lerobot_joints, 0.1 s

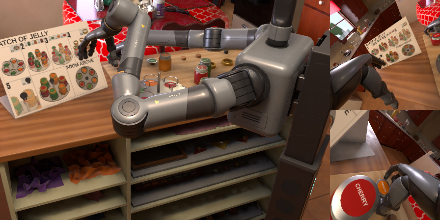R joints 66 25 -49 34 54 -48 14, 814 -228 27, 0 -2 -100, 99 10 0, 37, tips 17 10 114, 27 83 115, 6 44 75, -13 40 66. L joints 55 62 -30 121 59 -97 56, 578 184 287, 0 0 -100, -100 0 0, 96, tips 17 13 122, 29 -106 123, 6 -107 125, -18 -107 121. Torso joints 655. Base. Camera -217 1118 870, 42 -73 -54, -85 -52 4
{"right_j1.pos": 66.4, "right_j2.pos": 25.2, "right_j3.pos": -49.2, "right_j4.pos": 33.9, "right_j5.pos": 53.7, "right_j6.pos": -47.8, "right_j7.pos": 14.4, "right_grip.pos": 38, "right_thumb_x.pos": 16.9, "right_thumb_y.pos": 10.0, "right_thumb_z.pos": 113.7, "right_index_x.pos": 27.1, "right_index_y.pos": 83.0, "right_index_z.pos": 115.2, "right_middle_x.pos": 5.6, "right_middle_y.pos": 43.8, "right_middle_z.pos": 74.7, "right_ring_x.pos": -13.1, "right_ring_y.pos": 40.1, "right_ring_z.pos": 66.3, "left_j1.pos": 54.9, "left_j2.pos": 61.9, "left_j3.pos": -29.5, "left_j4.pos": 121.0, "left_j5.pos": 59.1, "left_j6.pos": -96.6, "left_j7.pos": 56.2, "left_grip.pos": 100, "left_thumb_x.pos": 16.9, "left_thumb_y.pos": 12.6, "left_thumb_z.pos": 122.0, "left_index_x.pos": 29.1, "left_index_y.pos": -106.0, "left_index_z.pos": 123.5, "left_middle_x.pos": 5.6, "left_middle_y.pos": -106.9, "left_middle_z.pos": 124.6, "left_ring_x.pos": -18.0, "left_ring_y.pos": -107.0, "left_ring_z.pos": 121.0, "t1.pos": 654.7, "forward.pos": 0.0, "left.pos": 0.0, "turn_left.pos": 0.0}

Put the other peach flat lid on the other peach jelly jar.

{"right_j1.pos": 66.5, "right_j2.pos": 25.1, "right_j3.pos": -49.3, "right_j4.pos": 33.9, "right_j5.pos": 53.3, "right_j6.pos": -47.9, "right_j7.pos": 15.1, "right_grip.pos": 33, "right_thumb_x.pos": 17.9, "right_thumb_y.pos": 15.0, "right_thumb_z.pos": 107.7, "right_index_x.pos": 27.1, "right_index_y.pos": 78.0, "right_index_z.pos": 109.2, "right_middle_x.pos": 5.6, "right_middle_y.pos": 43.8, "right_middle_z.pos": 74.9, "right_ring_x.pos": -13.2, "right_ring_y.pos": 40.2, "right_ring_z.pos": 66.2, "left_j1.pos": 54.9, "left_j2.pos": 61.9, "left_j3.pos": -29.5, "left_j4.pos": 121.0, "left_j5.pos": 59.2, "left_j6.pos": -96.6, "left_j7.pos": 56.1, "left_grip.pos": 100, "left_thumb_x.pos": 16.8, "left_thumb_y.pos": 12.6, "left_thumb_z.pos": 122.0, "left_index_x.pos": 29.1, "left_index_y.pos": -106.0, "left_index_z.pos": 123.5, "left_middle_x.pos": 5.6, "left_middle_y.pos": -106.9, "left_middle_z.pos": 124.6, "left_ring_x.pos": -18.0, "left_ring_y.pos": -107.0, "left_ring_z.pos": 121.0, "t1.pos": 654.7, "forward.pos": 0.0, "left.pos": 0.0, "turn_left.pos": 0.0}
